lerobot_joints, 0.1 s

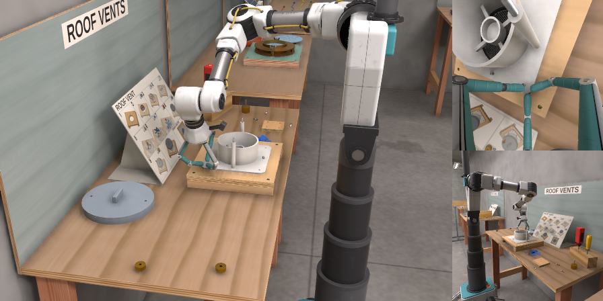R joints 85 21 -116 107 81 -85 11, 467 -102 45, -8 -35 -93, 20 91 -36, 13, tips 0 -13 168, 11 6 167, -11 6 168. Torso joints 477. Base. Camera 67 1377 850, 20 -88 -43, -97 -22 0
{"j1.pos": 85.4, "j2.pos": 21.1, "j3.pos": -116.4, "j4.pos": 106.7, "j5.pos": 81.0, "j6.pos": -85.4, "j7.pos": 10.7, "grip.pos": 7, "thumb_x.pos": 0.0, "thumb_y.pos": -13.4, "thumb_z.pos": 167.6, "index_x.pos": 11.0, "index_y.pos": 6.5, "index_z.pos": 167.2, "middle_x.pos": -11.0, "middle_y.pos": 6.2, "middle_z.pos": 167.8, "t1.pos": 476.8, "forward.pos": 0.0, "left.pos": 0.0, "turn_left.pos": 0.0}

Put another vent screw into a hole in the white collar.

{"j1.pos": 85.5, "j2.pos": 21.1, "j3.pos": -116.4, "j4.pos": 106.7, "j5.pos": 81.1, "j6.pos": -85.5, "j7.pos": 10.7, "grip.pos": 8, "thumb_x.pos": 0.0, "thumb_y.pos": -12.8, "thumb_z.pos": 167.3, "index_x.pos": 11.1, "index_y.pos": 6.6, "index_z.pos": 167.2, "middle_x.pos": -10.9, "middle_y.pos": 6.3, "middle_z.pos": 167.3, "t1.pos": 476.8, "forward.pos": 0.0, "left.pos": 0.0, "turn_left.pos": 0.0}
